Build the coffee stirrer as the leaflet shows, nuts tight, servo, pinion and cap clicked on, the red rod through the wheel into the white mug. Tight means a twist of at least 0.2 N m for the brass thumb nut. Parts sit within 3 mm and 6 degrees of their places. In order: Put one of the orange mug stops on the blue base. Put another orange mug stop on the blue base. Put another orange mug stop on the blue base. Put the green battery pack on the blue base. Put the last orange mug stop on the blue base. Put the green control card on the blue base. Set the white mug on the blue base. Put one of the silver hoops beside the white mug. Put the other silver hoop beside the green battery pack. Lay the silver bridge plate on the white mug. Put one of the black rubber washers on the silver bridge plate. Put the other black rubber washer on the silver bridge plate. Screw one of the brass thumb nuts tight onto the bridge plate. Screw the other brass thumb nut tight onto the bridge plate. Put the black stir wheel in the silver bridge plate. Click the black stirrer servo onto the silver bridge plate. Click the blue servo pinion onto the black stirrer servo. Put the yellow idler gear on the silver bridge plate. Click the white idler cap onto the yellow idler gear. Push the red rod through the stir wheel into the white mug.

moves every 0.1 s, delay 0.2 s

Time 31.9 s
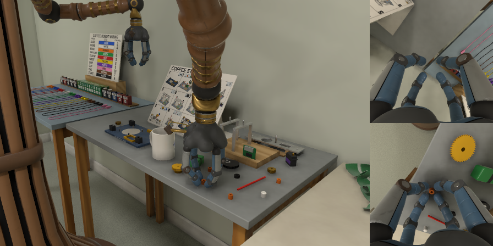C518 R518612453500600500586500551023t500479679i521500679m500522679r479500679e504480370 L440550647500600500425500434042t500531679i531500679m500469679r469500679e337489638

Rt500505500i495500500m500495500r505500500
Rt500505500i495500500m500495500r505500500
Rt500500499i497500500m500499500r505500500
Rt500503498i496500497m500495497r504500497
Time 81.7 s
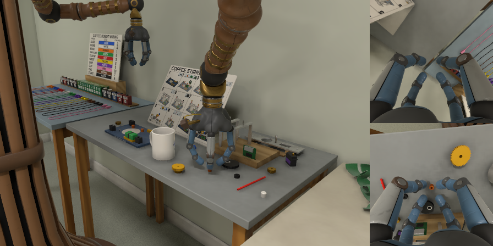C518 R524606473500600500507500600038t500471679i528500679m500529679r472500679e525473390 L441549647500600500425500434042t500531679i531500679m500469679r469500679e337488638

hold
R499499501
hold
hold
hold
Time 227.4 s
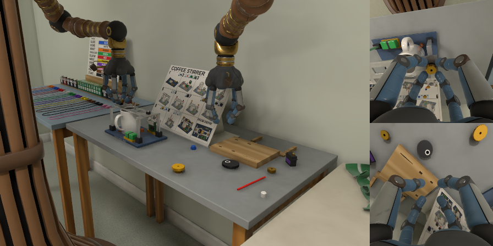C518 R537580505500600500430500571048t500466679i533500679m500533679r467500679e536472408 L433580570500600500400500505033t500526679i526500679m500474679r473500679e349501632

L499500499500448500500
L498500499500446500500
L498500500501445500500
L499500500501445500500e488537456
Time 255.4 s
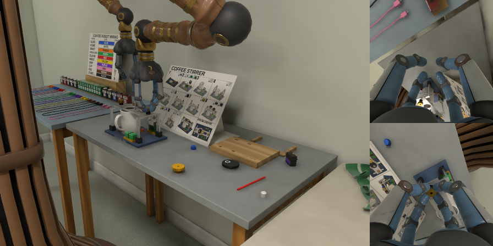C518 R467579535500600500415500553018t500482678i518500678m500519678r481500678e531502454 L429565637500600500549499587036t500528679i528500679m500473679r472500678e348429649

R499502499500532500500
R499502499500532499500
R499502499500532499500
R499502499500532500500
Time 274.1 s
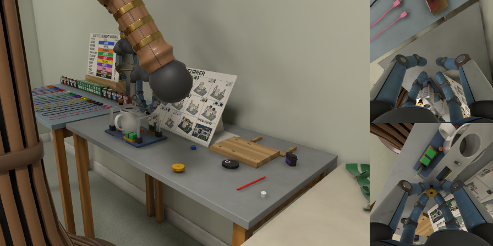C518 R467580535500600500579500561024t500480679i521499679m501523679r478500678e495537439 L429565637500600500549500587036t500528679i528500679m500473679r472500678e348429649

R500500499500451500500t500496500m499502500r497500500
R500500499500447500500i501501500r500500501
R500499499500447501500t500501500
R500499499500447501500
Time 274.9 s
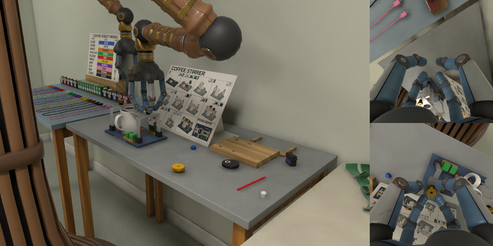C518 R467579535501600500454501589034t500474679i526500679m500527678r474500679e525511449 L429565637500600500549500587036t500528679i528500679m500473679r472500678e348429649

R500500499500447501500
R500500499500447501500
R500499498500447501500
R500498499500447501500
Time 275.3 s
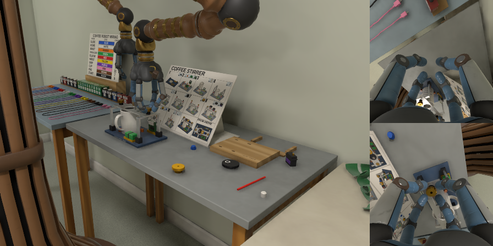C518 R467580535501600500403501526034t500474679i526500679m500527678r474500679e537492460 L429565637500600500549500587036t500528679i528500679m500473679r472500678e348429649

R500499499500446501500
R500499498500446500500
R500499499500447500500
R500499499500447501500
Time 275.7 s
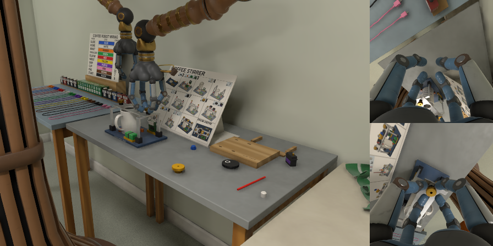C518 R467580535500600500416500446034t500474679i526500679m500527678r474500679e543474473 L429565637500600500549500587036t500528679i528500679m500473679r472500678e348429649

R500499499500447501500
R500499498500447500500
R499499498500447500500
R500499499500447500500
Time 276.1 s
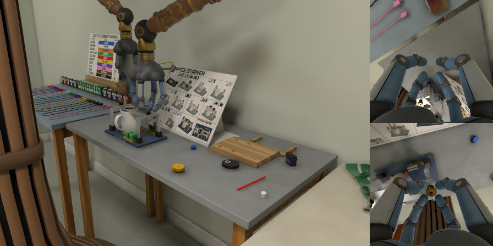C518 R467579535500600500483500401034t500474679i526500679m500527678r474500679e543456487 L429565637500600500549500587036t500528679i528500679m500473679r472500678e348428649

R500500499500447500500
R500500498499447501500
R500500498499460501500
R500499499500482500500
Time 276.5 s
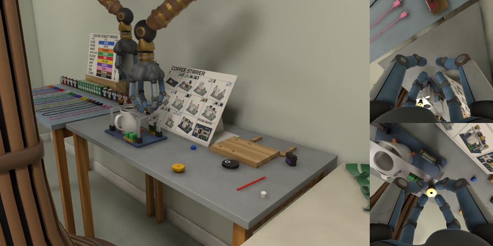C518 R467580535500600500562500421034t500474679i526500679m500527678r474500679e538441502 L429565637500600500549500587036t500528679i528500679m500473679r472500678e348428649

R500500498500496500500
hold
hold
R500499499
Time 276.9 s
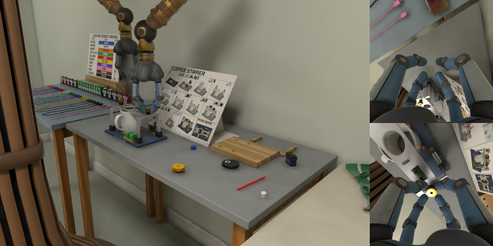C518 R467580535500600499580500440034t500474679i526500679m500527678r474500679e533434509 L429565637500600500549500587036t500528679i528500679m500473679r472500678e348428649

Rt500502500i497500500m500498500r504500499
Rt500505500i495500500m500496500r506500499
Ri495500500
Rt500505500i495500500m500496500r505500500
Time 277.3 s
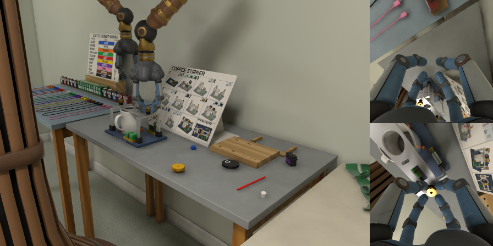C518 R467580535500600499580500440031t500475679i525500679m500526678r476500679e533434509 L429565637500600500549500587036t500528679i528500679m500473679r472500678e348428649

Rt500505500i495500500m500496500r504500500
Rt500505500i494500499m500496500r499500500
Rt500499499i500500499m500496500
Rt500504498i494499497m500496498r506500497
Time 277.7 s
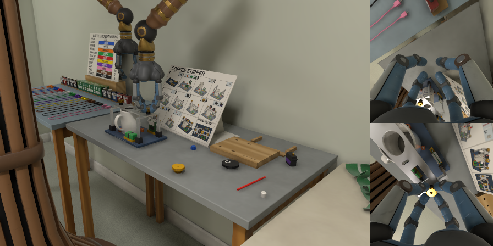C518 R467580535500600499580500440022t500480679i520500680m500521679r480500679e533434509 L429565637500600500549500587036t500528679i528500679m500473679r472500678e348428649

Rt500509495i486499493m500489494r515500494
Rt500513494i482500491m500486492r518500492
R500500499500503500500r516500492
R500500498500521500500t500511494
R500500498501541500500m500486492r516499491
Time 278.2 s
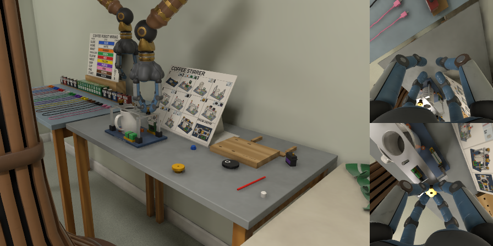C518 R467580535500600499580500440019t500481679i519500679m500519678r481500679e533434509 L429565637500600500549500587036t500528679i528500679m500473679r472500678e348428649

R500500498501549500500t500511494i482500490m500485491r517499490
R500500498500550500500t500513493i480500489m500483490r519499489
R500500498500550500500t500514492i478500487m499481489r521498488
R499500498500550499500t500515491i477500486m499480488r522498487
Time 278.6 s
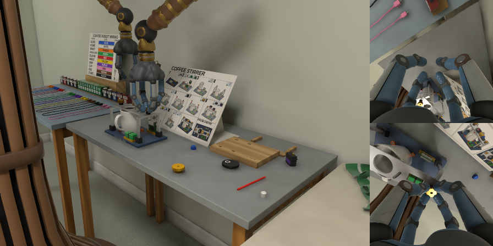C518 R467580535499600500539500408018t500482679i519500679m500519678r481501679e539443499 L429565637500600500549500587036t500528679i528500679m500473679r472500678e348428649

R499500498500550499500
R500500498500550500500
R500499499501550500500
R499499499500550499500
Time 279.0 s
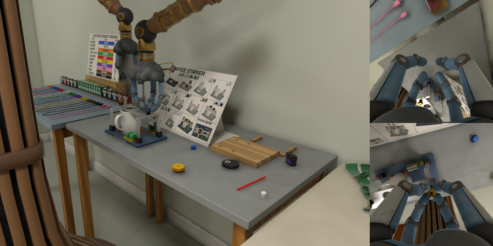C518 R467580535500600500463500407018t500482678i519500679m500519678r482500679e543459485 L429565637500600500549500587036t500528679i528500679m500473679r472500678e348428649

R499500498500550500500
R499500498500550500500
R499500499500550499500
R499500499500550499500
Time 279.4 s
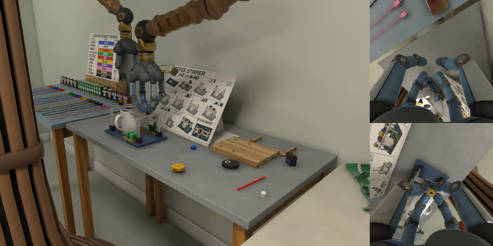C518 R467580535499600500408499460018t500482678i519500679m500519678r482500679e542476471 L429565637500600500549500587036t500528679i528500679m500473679r472500678e348428649

R499499499500550500500
R499499499500550500500t500514492i478501487
R500500499500550499500
R500500499500550499500
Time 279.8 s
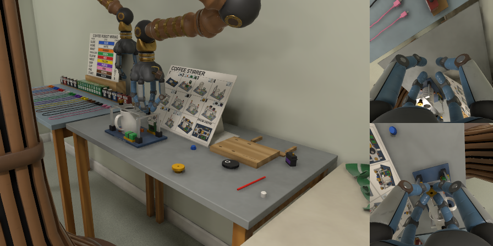C518 R467580535499600500407499536018t500482678i519500679m500519678r482500679e537493459 L429565637500600500549499587036t500528679i528500679m500473679r472500678e348428649

R499500499500550499500
R499499499500550499500
R499500499500550500500
R500500499500551500500
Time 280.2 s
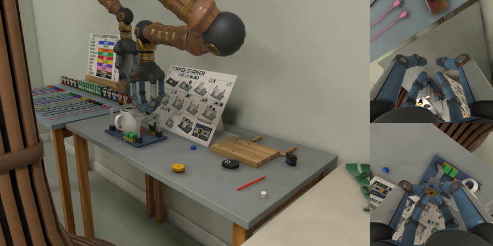C518 R467580535500600500459500591018t500482678i519500679m500519678r482500679e525511449 L429565637500600500549499587036t500528679i528500679m500473679r472500678e348429649

R500499499500550499500r522497487
R499500499500550499500
R499500499500550499500
R500499499500546499500
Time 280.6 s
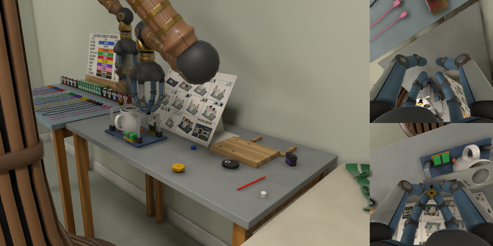C518 R467580535500600500536500593018t500482678i519500679m500519678r482500679e509527441 L429565637500600500549499587036t500528679i528500679m500473679r472500678e348429649

R500499499500528499500
R500500499500510499500
R500500499t501512494i481501490m500484491r519497489
Rt501510495i484501492m500487493r516497491
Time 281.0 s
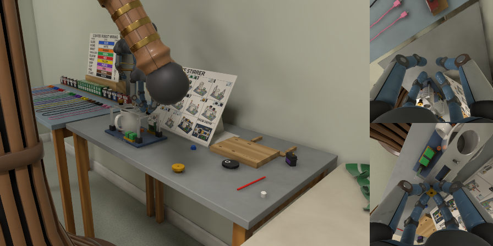C518 R467580535500600500584500554018t500482678i519500679m500519678r482500679e492538438 L429565637500600500549499587036t500528679i528500679m500473679r472500678e348429649

R500499499500499500500t500508496i488501494m500490495r512498493
Rt500503498i496500498m500496498r504500498e508496502
R500499498t500500499i500500499m500501500r500501500e512493502
Rt500499500i501500500r499500500e508496501
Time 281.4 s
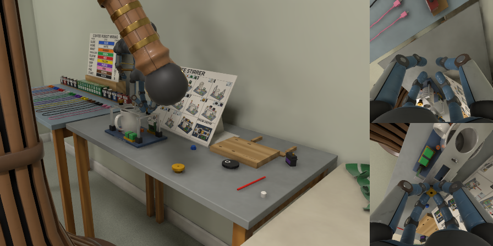C518 R467580535500600499585500553019t500481679i519500679m500519678r481500679e492538439 L429565637500600500549500587036t500528679i528500679m500473679r472500678e348429649

Rt500499500i501500500m500501500r499500500
R500499499t500498499i502500499m500502499r498500499
R500499499500496500500t500495499i506500499m500506499r494500499
R499499499500476500500t500495500m500505500r495500500
